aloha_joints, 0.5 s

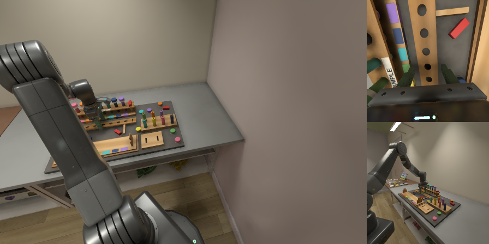R joints 11 51 70 0 59 -67, 626 -179 48, 0 0 -100, -83 56 0, 68. Torso joints 431. Base. Camera -113 -60 654, 48 -51 -71, -73 -68 0
[0.197, 0.893, 1.214, 0.003, 1.031, -1.178, 0.62, 0.431, 0.000, 0.000, 0.000]

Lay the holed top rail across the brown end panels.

[0.198, 0.919, 1.222, 0.003, 0.999, -1.188, 0.62, 0.431, 0.000, 0.000, 0.000]
